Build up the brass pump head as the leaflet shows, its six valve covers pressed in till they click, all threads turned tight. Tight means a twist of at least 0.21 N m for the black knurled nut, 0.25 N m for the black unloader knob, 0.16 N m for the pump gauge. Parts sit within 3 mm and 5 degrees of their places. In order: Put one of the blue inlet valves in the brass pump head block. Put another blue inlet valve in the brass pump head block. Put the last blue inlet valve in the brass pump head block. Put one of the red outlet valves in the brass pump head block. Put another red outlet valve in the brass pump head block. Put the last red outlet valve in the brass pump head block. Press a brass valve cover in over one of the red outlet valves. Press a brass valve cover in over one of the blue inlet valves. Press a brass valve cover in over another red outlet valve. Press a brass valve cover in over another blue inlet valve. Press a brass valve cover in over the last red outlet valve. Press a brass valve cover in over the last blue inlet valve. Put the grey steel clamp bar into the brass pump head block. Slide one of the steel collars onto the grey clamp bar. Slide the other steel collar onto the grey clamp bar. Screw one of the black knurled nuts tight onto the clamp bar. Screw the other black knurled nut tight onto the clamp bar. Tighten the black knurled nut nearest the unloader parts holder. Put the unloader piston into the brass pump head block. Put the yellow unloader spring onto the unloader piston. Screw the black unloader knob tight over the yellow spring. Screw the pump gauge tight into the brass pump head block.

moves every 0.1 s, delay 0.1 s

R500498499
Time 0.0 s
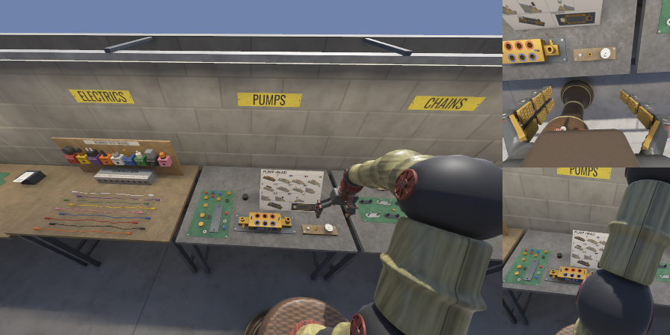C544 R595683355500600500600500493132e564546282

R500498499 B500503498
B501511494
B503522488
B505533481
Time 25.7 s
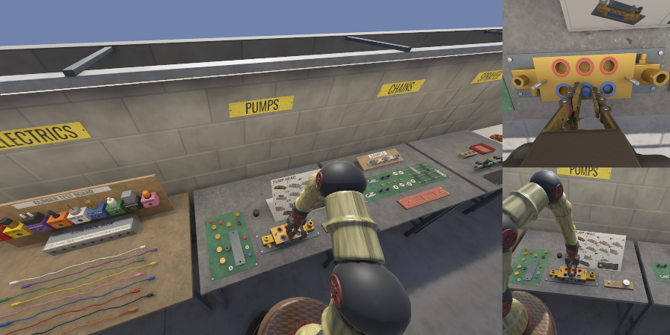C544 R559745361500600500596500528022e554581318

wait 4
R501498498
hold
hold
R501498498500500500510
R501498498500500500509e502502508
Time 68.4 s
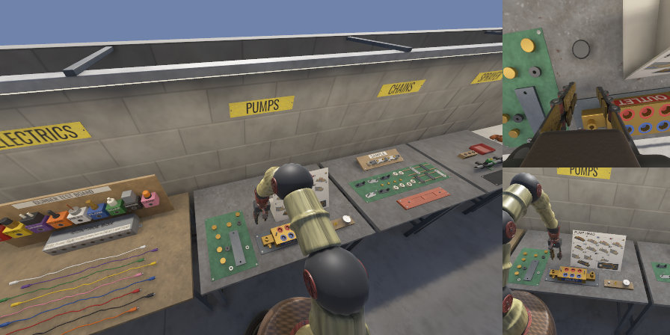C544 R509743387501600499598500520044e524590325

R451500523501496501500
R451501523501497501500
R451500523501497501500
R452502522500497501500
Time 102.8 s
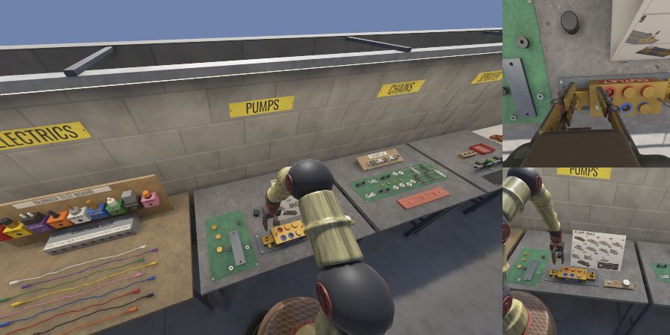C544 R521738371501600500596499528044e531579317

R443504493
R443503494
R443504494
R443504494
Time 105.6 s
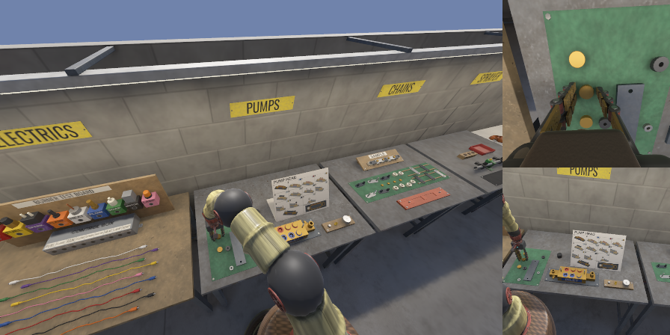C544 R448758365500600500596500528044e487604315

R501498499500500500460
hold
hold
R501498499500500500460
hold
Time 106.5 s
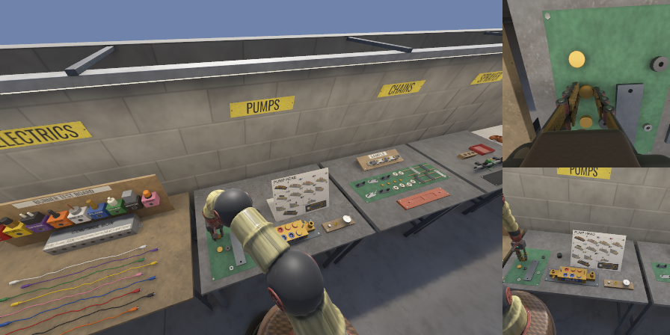C544 R448758365500600500596500528030e487604315

hold
R505492498
R511485498
R527479499
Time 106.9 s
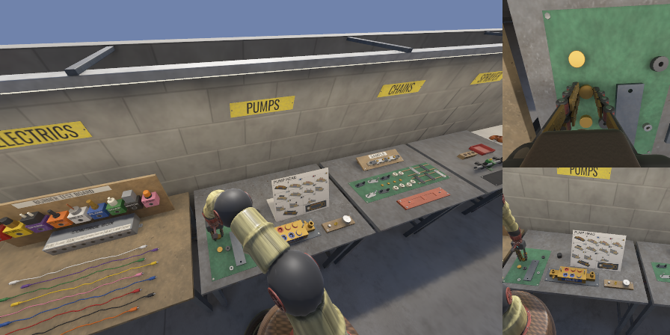C544 R449756365501600500596500528030e489601314

R543478498
R554480498
R556481498500500500500
R557482498
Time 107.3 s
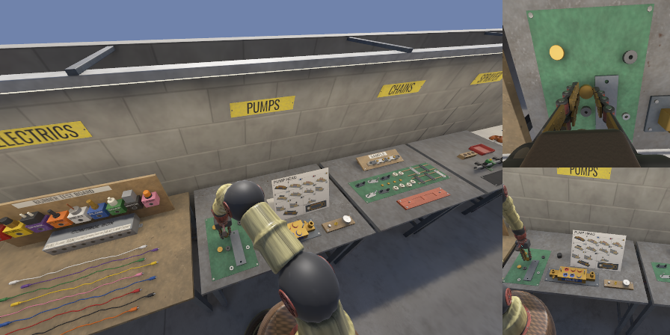C544 R466749365500600500596500528030e500590315

R556482499
R556482498
R556482498
R556482498
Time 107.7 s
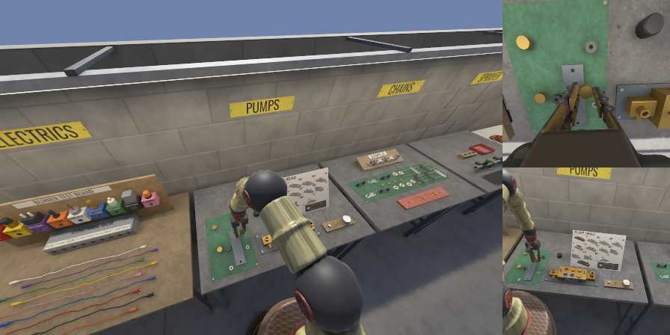C544 R488742364499600500596501528030e513581314

R557483498
R557482498
R557482498
R557482498
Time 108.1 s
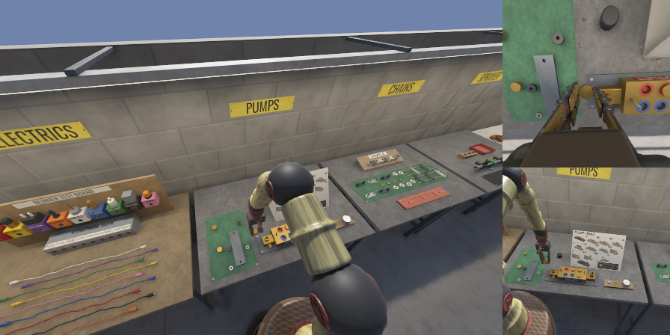C544 R510736363499600500596501528030e527574312

R557482498
R557482498
R557482499
R557483498
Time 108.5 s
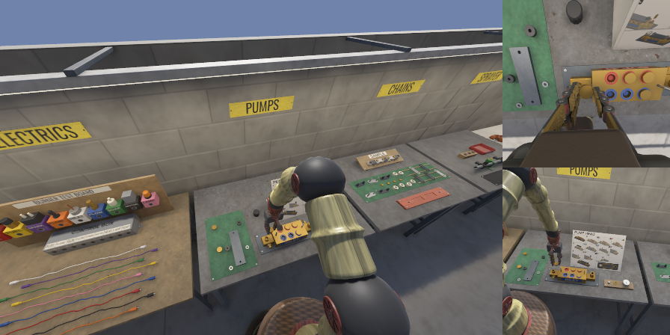C544 R533729362499600500596501528030e540568309

R556486499
R552500499
R545516499
R528531499
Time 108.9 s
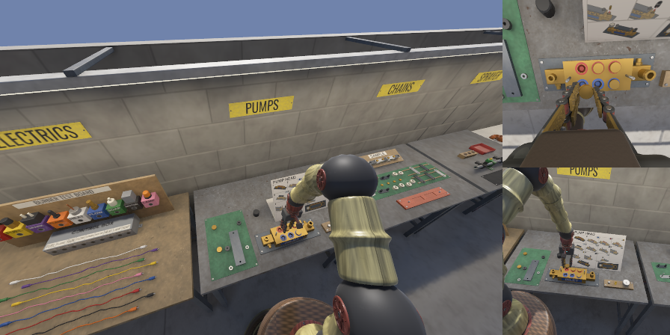C544 R554727362499600500596501528030e552569310

R512537500500500499500
R502531499
R499520499
R499507499
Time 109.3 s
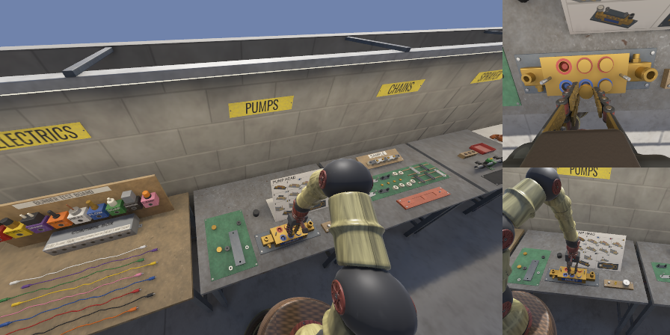C544 R559740361500600499596500528030e554577315

hold
hold
hold
hold
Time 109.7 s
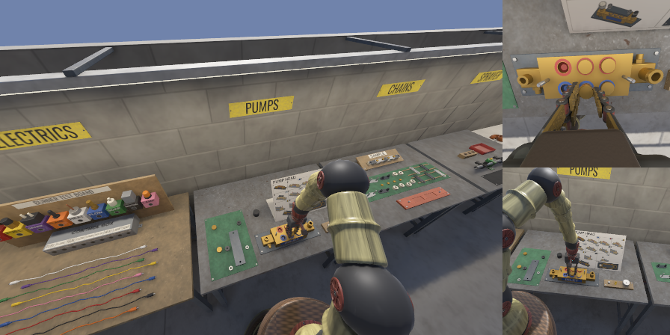C544 R559742362500600500596500528030e554578316

hold
R501501499
R501503499
R501505498
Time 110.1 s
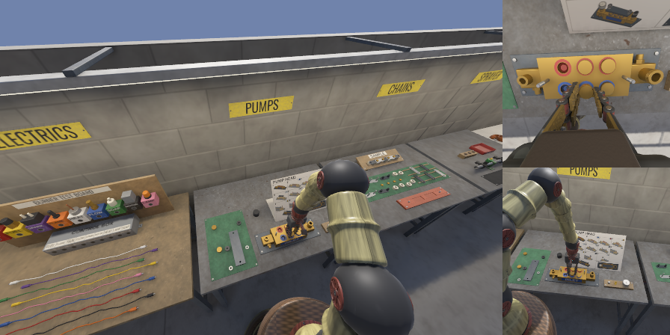C544 R559742362500600500596500528030e554579317

R501505499
R501507499
R500509499
R500511498
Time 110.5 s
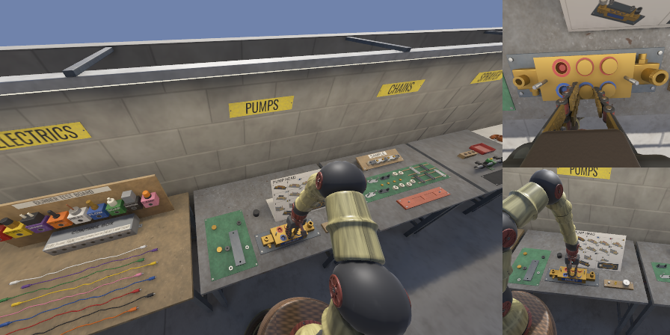C544 R559745362500600500596500528030e554581318

R500512498
R501513498
hold
hold
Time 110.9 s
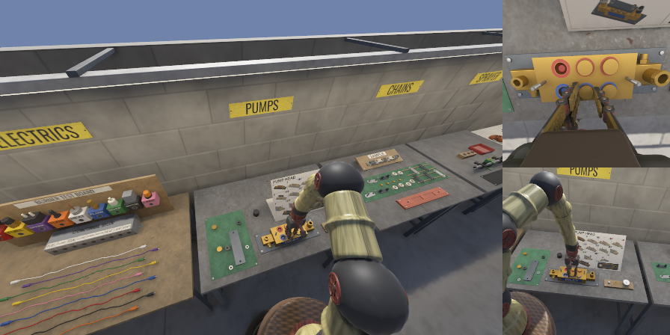C543 R559746364500600500596500528031e554582321

hold
R501506498
R501501499
R501499499
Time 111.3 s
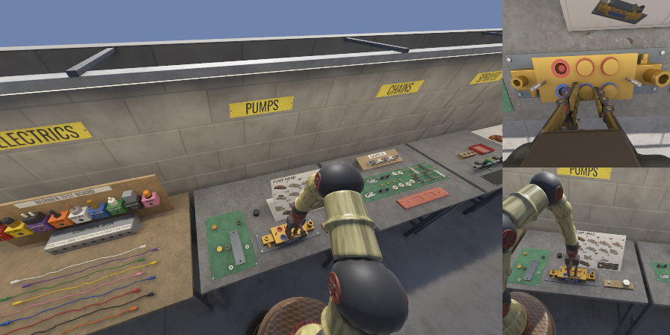C543 R559746363500600500596500528030e554582320

R501497499
hold
hold
R501497499500500500510
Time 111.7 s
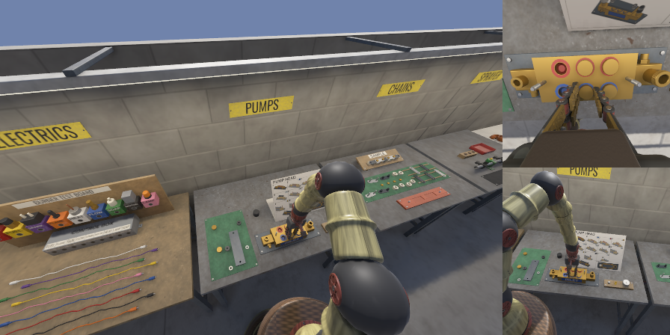C544 R559746361500600500596500528030e554581318

R501497499500500500507
hold
hold
hold
hold
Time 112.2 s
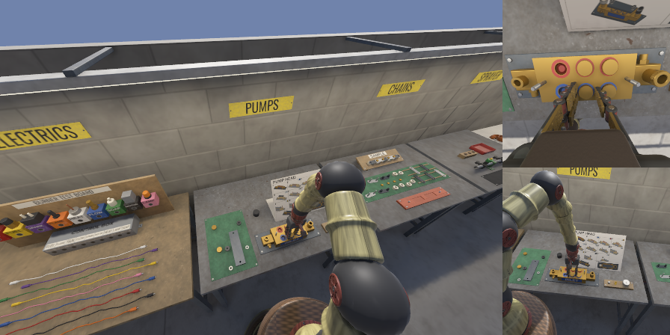C544 R559746362500600500596500528040e554581318

hold
hold
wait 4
R500499498
hold
